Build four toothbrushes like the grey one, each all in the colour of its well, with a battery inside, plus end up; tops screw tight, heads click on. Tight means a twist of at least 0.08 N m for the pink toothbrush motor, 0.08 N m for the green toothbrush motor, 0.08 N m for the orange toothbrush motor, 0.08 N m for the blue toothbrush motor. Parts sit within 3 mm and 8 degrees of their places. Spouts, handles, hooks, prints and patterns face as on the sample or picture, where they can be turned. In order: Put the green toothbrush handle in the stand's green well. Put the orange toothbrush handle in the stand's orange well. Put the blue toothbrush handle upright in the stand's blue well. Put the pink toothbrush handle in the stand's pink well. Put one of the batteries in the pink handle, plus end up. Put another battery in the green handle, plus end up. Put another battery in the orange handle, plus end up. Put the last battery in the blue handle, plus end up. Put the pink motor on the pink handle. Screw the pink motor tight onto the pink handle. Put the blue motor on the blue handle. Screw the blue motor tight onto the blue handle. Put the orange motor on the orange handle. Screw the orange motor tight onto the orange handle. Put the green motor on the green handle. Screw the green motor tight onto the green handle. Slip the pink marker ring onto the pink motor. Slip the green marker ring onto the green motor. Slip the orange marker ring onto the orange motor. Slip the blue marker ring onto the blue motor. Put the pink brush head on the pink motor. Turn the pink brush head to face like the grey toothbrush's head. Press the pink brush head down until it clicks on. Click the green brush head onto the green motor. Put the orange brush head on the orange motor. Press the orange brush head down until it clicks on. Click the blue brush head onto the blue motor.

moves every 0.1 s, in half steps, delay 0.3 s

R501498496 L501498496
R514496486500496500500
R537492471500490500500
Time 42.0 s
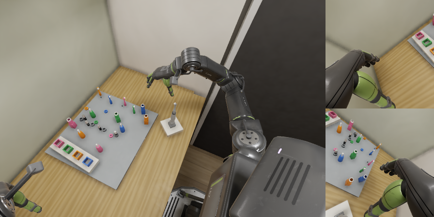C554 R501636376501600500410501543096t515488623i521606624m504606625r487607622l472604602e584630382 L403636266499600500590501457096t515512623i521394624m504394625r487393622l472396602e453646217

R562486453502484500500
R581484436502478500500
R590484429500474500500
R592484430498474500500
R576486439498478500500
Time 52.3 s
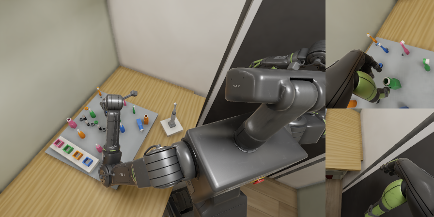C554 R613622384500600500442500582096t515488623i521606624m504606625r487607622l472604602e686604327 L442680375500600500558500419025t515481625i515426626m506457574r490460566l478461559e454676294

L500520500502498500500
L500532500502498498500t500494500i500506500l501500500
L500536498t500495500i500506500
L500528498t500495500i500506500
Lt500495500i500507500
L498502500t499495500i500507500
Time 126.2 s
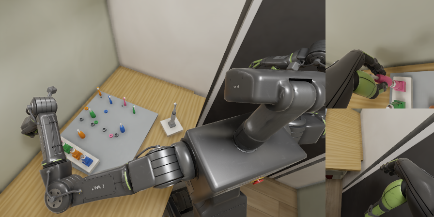C554 R612622383500600500442500582096t515488623i521606624m504606625r487607622l472604602e686604327 L375664335501600500600499506014t515469624i523442625m506438625r490458556l478458551e430642271

hold
L504498501
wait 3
L502500500
L502504500498500502500
L502506500
L502508500
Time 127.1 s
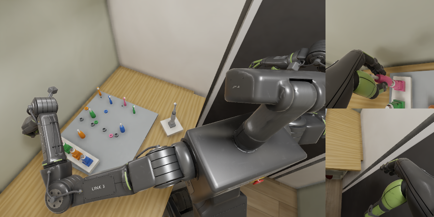C554 R612622383500600500442500582096t515488623i521606624m504606625r487607622l472604602e686604327 L376664335501600500600499506014t515469624i523442625m506438625r490458556l478458551e430642271

L502510500
L502510500
L502508500e501498496
L502508500
L500508500
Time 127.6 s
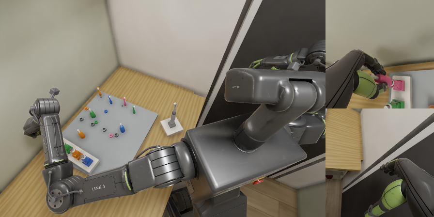C554 R612622383500600500442500582096t515488623i521606624m504606625r487607622l472604602e686604327 L376667336500600499600500506014t515469624i523442625m506438625r490458556l478458551e431643271

L500510500
L500508500
hold
hold
L502502500500524500500
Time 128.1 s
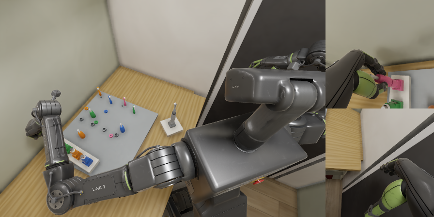C554 R612622383500600500442500582096t515488623i521606624m504606625r487607622l472604602e686604327 L376670336500600499600500505014t515469624i523442625m506438625r490458556l478458551e431644270

L502502500502548498500t502479492i498510496m499511495r500499500
L504502499502570498500t502477492
L504502499502586498500
L504502499500592500500i498511496m500511495
L502502500500594500500
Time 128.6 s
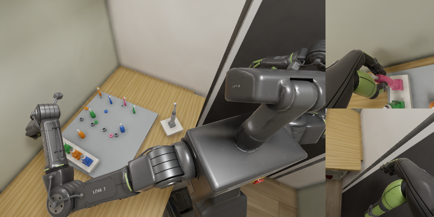C554 R612622383500600500442500582096t515488623i521606624m504606625r487607622l472604602e686604327 L377670336500600500598500482014t516468624i523442625m506439625r490458556l478458551e433645264

L502502500500594500500
L502502498500594498500
L502502498500594498500
L502502498500592498500
L502502498502580500500
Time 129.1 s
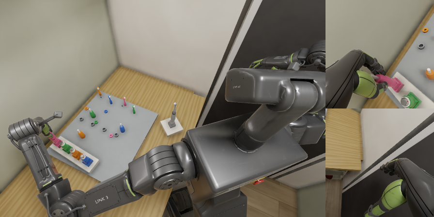C554 R612622383500600500442500582096t515488623i521606624m504606625r487607622l472604602e686604327 L377670335500600500552500414013t516468624i523442625m506439625r490457556l478458551e434644260

L500502498502566500500
L500502498500558498500
L500502498500554498500
L500502498500552500500
L502502500498540500500
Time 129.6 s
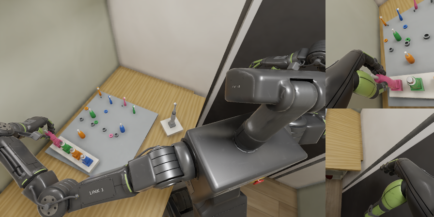C554 R612622383500600500442500582096t515488623i521606624m504606625r487607622l472604602e686604327 L377670335500600500481500402013t516468624i523442625m506439625r490457556l478458551e428635271

L502500500498520500500t501478491
hold
hold
hold
L502500500t500489497i499505498m500506498
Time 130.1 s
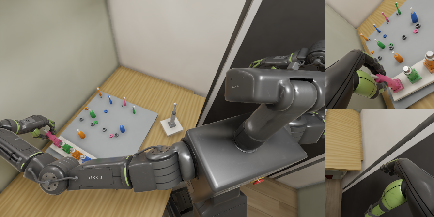C554 R612622384500600500442500582096t515488623i521606624m504606625r487607622l472604602e686604327 L377670335500600500450500413013t516468624i523442625m506439625r490457556l478458551e426632282

L502498500t500500501i500501500m500501500
Lt500502500i500498500m500498500
L500498500500498500500t500503500i500496500m500495500e500492490
L500500500500482500500t500505499i500490500m500493500r500501502l500501501
L500500500500462500500t500506500i500491500m500493500r500501504l501503503
L502496500500456500500t500503500m500497500l500502505
L504494501500456500500i500498500r500501506e509496441
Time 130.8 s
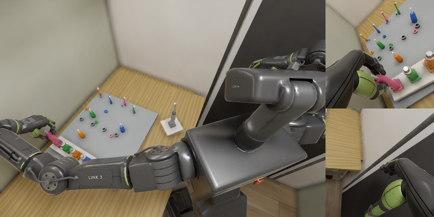C554 R612622383500600500442500582096t515488623i521606624m504606625r487607622l472604602e686604327 L377670335500600500452500412020t516472624i523439625m506435625r490457556l478458551e426632279

L504496503500458500500m501501500r500501505l500500502e513514456
L502500502500458500500r500501505l501500502e515532468
L500502502500456500500r500500502e516540476
L500500502500442502500r500500502
L500498502498420502500l500500502
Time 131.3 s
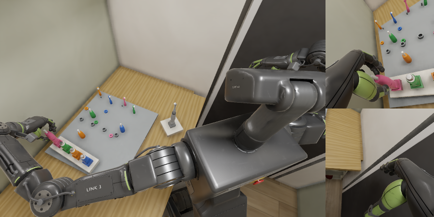C554 R612622383500600500442500582096t515488623i521606624m504606625r487607622l472604602e686604327 L377670335500600500490500401030t516476624i523431625m506431625r490459564l478461556e429634265

L500496502500404500500e522536473
L500496502500398500500l500500502
L500498502500398500500
L499498504500398502500
L497498504500404502500
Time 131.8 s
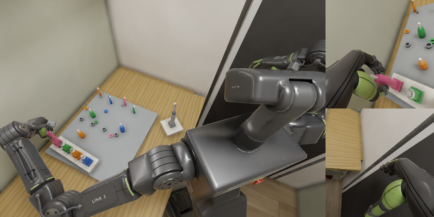C554 R612622383500600500442500582096t515488623i521606624m504606625r487607622l472604602e686604327 L377670335500600500555500417030t516476624i523431625m507431625r490460566l478461559e434643258

L498498502500420502500
L498498500500444500500
L498498500500472500500
hold
hold
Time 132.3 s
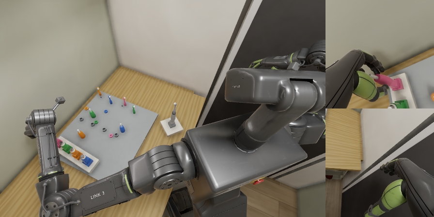C554 R612622383500600500442500582096t515488623i521606624m504606625r487607622l472604602e686604327 L377670336500600500599500484030t516476624i523431625m507431625r490460566l478461559e430637263

L502498500
Lt499496500i500504500m500504500
L502496500
Li500504500m500504500
Lt500497500i500505500m500504500
Lt500497500m500504500
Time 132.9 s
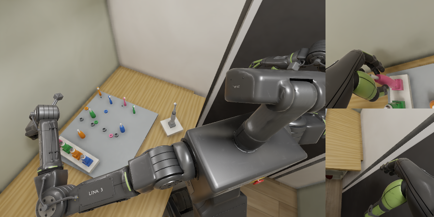C554 R612622383500600500442500582096t515488623i521606624m504606625r487607622l472604602e686604327 L376670336500600500600500491026t515474624i523433625m507433625r490460566l478461559e430636263

Lt500497500i500505500m500504500
Lt500501500i500505500m500499500
Li500505500
L502498500500512500500t500499500i500501500m500501500
L502498500500534500500t501489498i500503499m499505499r500500499l500500499
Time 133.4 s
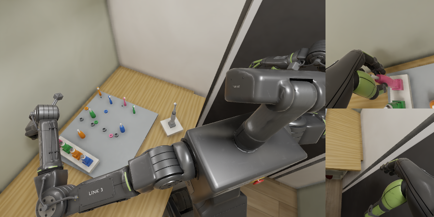C554 R612622383500600500442500582096t515488623i521606624m504606625r487607622l472604602e686604327 L376670335500600500600500491018t515471624i523439625m507438625r490460566l478461559e430636263

L502500500500560500500t502484496i499504498m499508498r500500497l501500497
L502500498500582498500t501487497
L502500498500596498500t500487496i499506498m500508497r500500497l501499497
L502500498500600500500t500485495i499507497m500509496r500500497l501499498
L502500498500600500500t500483494i499508497m500510496l500500498
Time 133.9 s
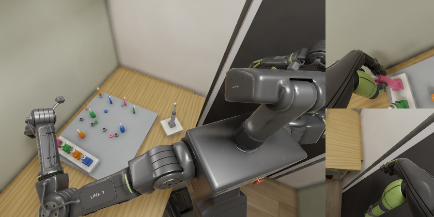C554 R612622383500600500442500582096t515488623i521606624m504606625r487607622l472604602e686604327 L377670336500600500592500460014t516469624i524442625m506438625r490460564l479461558e433641259

L500500500500602500500t500481493i498509496m500511495r500500497l500500498
L500500500502592500500t500479492m500512495l500500498
L502500500502570500500r500499497l500499498
L502500500500554500500r500499497l500499498
L502500498500548500500
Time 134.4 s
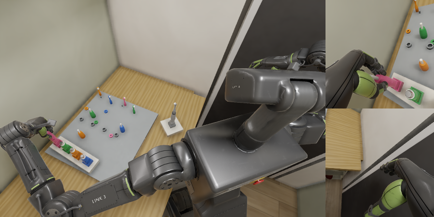C554 R612622383500600500442500582096t515488623i521606624m504606625r487607622l472604602e686604327 L377670335500600500524499403013t516468624i524443624m506438625r490460560l479460554e431638261

L500500498500544500500
L500500498500544500500t499479492r500499498l500499499
L500500500500546500500
L502500502500538500500
L502498502500520500500
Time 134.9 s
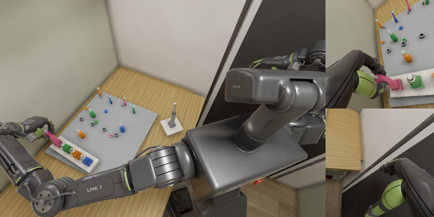C554 R612622383500600500442500582096t515488623i521606624m504606625r487607622l472604602e686604327 L377670335500600500476500403013t516468624i524443624m507438625r490459557l478459552e427632271

hold
hold
L502498500t499482494i499507498m499511495r499499500
L502496500t500493498i499503499m500505498r500499500
Lt500501500i500499500m500499500r500501500
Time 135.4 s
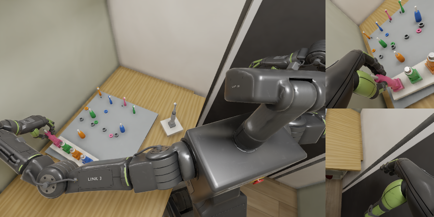C554 R612622383500600500442500582096t515488623i521606624m504606625r487607622l472604602e686604327 L377670335500600500455500411013t516468624i524443624m507438625r490458556l478458551e426632279

L502498500500498500500t500503500i500497500m500497500r500501500
L500498500500482500500t500504500i500495500m500495500
L500498500500464500500t500506500i500491500m500494500r500500503l500501503
L502496500500456500500r500501503
L504496503500454500500m500498500r500501507l501502506e511502443
L504496503500454500500t499501501i500498501
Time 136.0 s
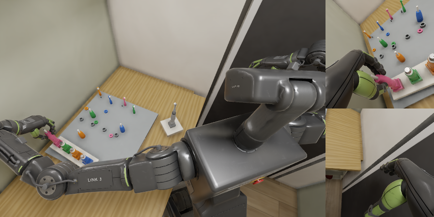C554 R612622384500600500442500582096t515488623i521606624m504606625r487607622l472604602e686604327 L377670335500600500464500407021t516472624i524439625m506434625r490458556l478458551e427632273

L502500502500452500500r500500503l500500503
L500500502500450502500r500500502l500500502
L500500500498438500500t500499500r500500502l500500502
L500498500498418500500
L502498502500406502500r500500502
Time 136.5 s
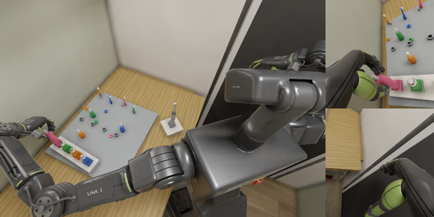C554 R612622383500600500442500582096t515488623i521606624m504606625r487607622l472604602e686604327 L377670335500600500507500400030t515476625i524432626m506431626r490459563l478460557e430635261

L502498502500402502500
L500498502500402500500
L499496504500398500500
L499496504500404502500
L498498502500428502500
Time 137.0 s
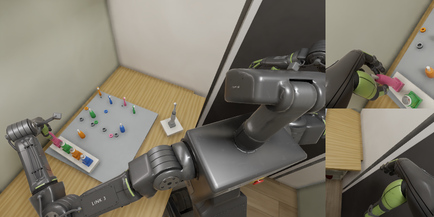C554 R612622383500600500442500582096t515488623i521606624m504606625r487607622l472604602e686604327 L377670335500600500575500434029t515475625i524432626m506431626r490460566l478460559e433639257

L498498500502450500500
L500498502502462500500e481404519
L498496498500462500500
L499494496500460500500e492342553
L500494498500446500500e502378579
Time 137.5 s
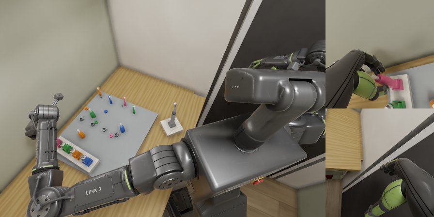C554 R612622383500600500442500582096t515488623i521606624m504606625r487607622l472604602e686604327 L377670336500600501600500496029t515475625i524432626m506431626r490460566l478460559e428623263

L502498502500428500500e506410600
L501498504500420500500
L501498504500426500500
L502498502500442500500e507488570
L500498500500468500500
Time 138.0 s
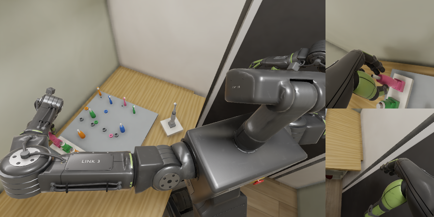C554 R612622383500600500442500582096t515488623i521606624m504606625r487607622l472604602e686604327 L376670335500600500589500546029t515475625i524432626m506431626r490460566l478460559e428592284

hold
hold
hold
hold
hold
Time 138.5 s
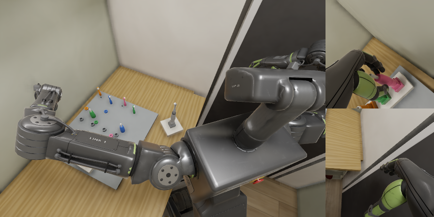C554 R612622384500600500442500582096t515488623i521606624m504606625r487607622l472604602e686604327 L376670335500600500567500574029t515475625i524432626m506431626r490460566l478460559e429591294

L500496498
L501496496
hold
hold
hold
L500502500t500494500i500506500m500506500
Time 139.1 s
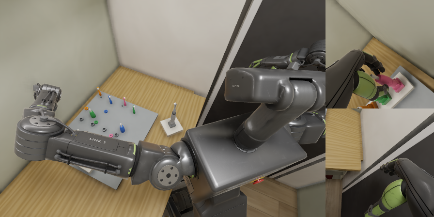C554 R612622384500600500442500582096t515488623i521606624m504606625r487607622l472604602e686604327 L376669335500600500567500574029t515475625i524432626m506431626r490460566l478460559e429591293

L500504500
Lt500494500i500506500m500506500
Lt500494500i500506500m500506500
Lt500499500i500506500m500501500
Lt500500499i500507499
Lt500492498i499503499m500504498
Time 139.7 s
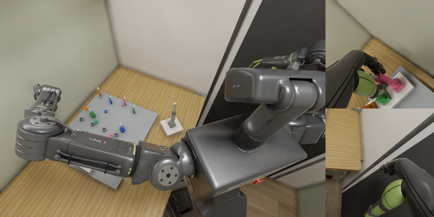C554 R612622384500600500442500582096t515488623i521606624m504606625r487607622l472604602e686604327 L376670335500600500567500574018t515470625i524438626m507436626r490460566l478460559e428591293

L500500498500504500500t501482495i498506498m499509497r500500498l501500498
L500498500500524500500t502481495r500500497
L502498498502548500500t502481494i499508497m499509496l501500497
L503498496502572500500t501480494m500510496r500500497
L501498496500588500500t500481494i498509497r500500497l500500498
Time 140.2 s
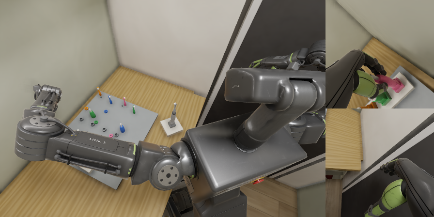C554 R612622384500600500442500582096t515488623i521606624m504606625r487607622l472604602e686604327 L376670335500600500570500572015t515469625i524441626m506438626r490460565l479460558e428591291

L502498500500584500500t500480493i498508497m500511496r500500497l500500498e501536405
L503500505500574500500t501478492i498510496m500512495r500500497l500500498e510504437
L504500503500570500500t501476491i498511496m499513494r500500497l500499498e515478456
L504500501500578500500t501475490m499514493l500499498
L502500498500584500500t500482494i498507497m500511495r500499497l500499498
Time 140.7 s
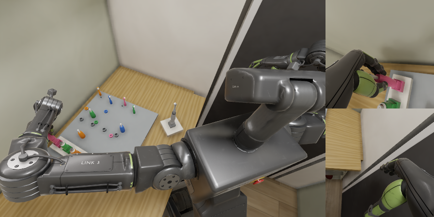C554 R612622383500600500442500582096t515488623i521606624m504606625r487607622l472604602e686604327 L376670335500600500599500511013t516468625i524442626m506438626r490460561l479460555e428596269

L500500498500578500500t500481493i498508497l500499498
L500500498500564500500t500478492i498509496m500512495
L498498498500556500500t500476491i498510496m499513494r499499499l500499499
L498498498500556500500t500482494i498507498m499510496e496542473
L500500498498560500500r499498499
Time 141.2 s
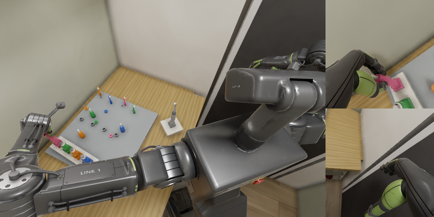C554 R612622383500600500442500582096t515488623i521606624m504606625r487607622l472604602e686604327 L377670335500600500583500444013t516468625i524442625m507438626r490459557l478459552e432590261

L502500500498562500500t500482494
L502500500500566500500t500481493i498508497m500511495
L504500501500574500500t500478492i498509496m500512495
L502500500500582500500t500476491i498510496m500513494
L500500500500590500500t500475490i498511496m500514494
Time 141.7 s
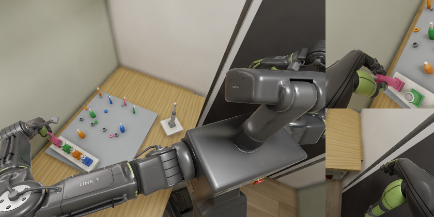C554 R612622383500600500442500582096t515488623i521606624m504606625r487607622l472604602e686604327 L376670335500600500543500410013t516468625i524442626m506438626r490457556l478458551e430603256

L498500498500594500500
L500500498498584500500
L504502499498566500500
L504500499498538502500
L502500498498514502500
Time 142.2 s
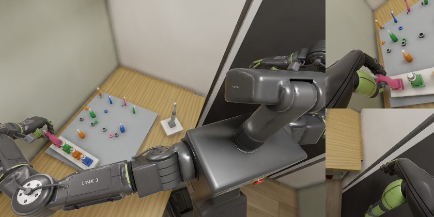C554 R612622383500600500442500582096t515488623i521606624m504606625r487607622l472604602e686604327 L376670334500600501466501406013t515467624i524442625m506438626r490457556l478458551e425623274

Lt500478492i498509496m500513494
Lt499481494i499507497m500512495
Lt499484495i499506498m500510496
L500498500t500494498i499502499m500504498
Lt501500500i500499500m500499500
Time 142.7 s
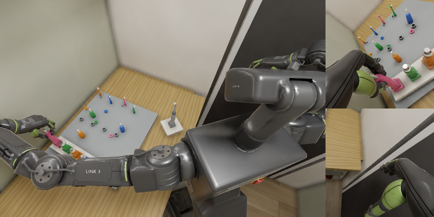C554 R612622383500600500442500582096t515488623i521606624m504606625r487607622l472604602e686604327 L377670334500600501445501417013t515467624i524442625m506438626r490457556l478458551e425625283

Lt500502500i500497500m500497500
L502498500500498500500t500504500i500495500m500495500
L500498500500478500500t500508499i500489500m500492499r500501502l500500502
L500496500500452502500t500506499m500495499r500502506l501502505
L500494498500428502500t500503500i500494500m500499500r500501505l501503505
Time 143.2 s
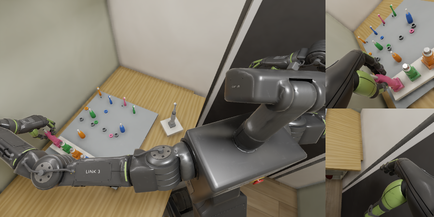C554 R612622383500600500442500582096t515488623i521606624m504606625r487607622l472604602e686604327 L377670334500600500445500416019t515471625i524439625m506434626r490457556l478458551e425625282

L504494501500412500500i500499500r500501503l501502505
L506496503500410500500r501502503l500500503e522404425
L504498503502416500500r500502503l500500502
L500498502502424500500r500501503l500500502
L500498502500432500500
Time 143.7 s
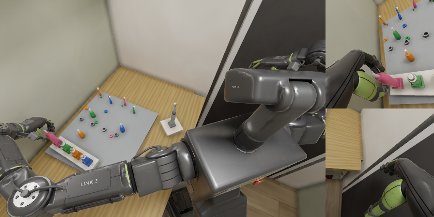C554 R612622383500600500442500582096t515488623i521606624m504606625r487607622l472604602e686604327 L376670334500600499507499400030t515476625i524431625m506431625r490460562l479461557e428610260

L501496504502438502500r500499502
L502496502502440502500
L502498502500442500500
L501498504500442498500e500474522
L500498502500440500500
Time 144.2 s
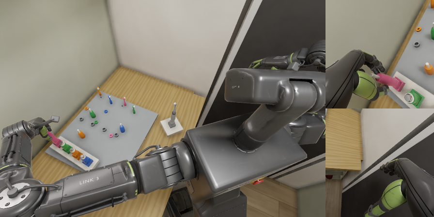C554 R612622383500600500442500582096t515488623i521606624m504606625r487607622l472604602e686604327 L376670335500600500564500423030t515476625i524431625m506431625r490460565l478461559e432594258

L500498502502432502500
L498498502502420502500
L498498502502416500500
L498498500500424500500e481546531
L499498496500434500500e487514546
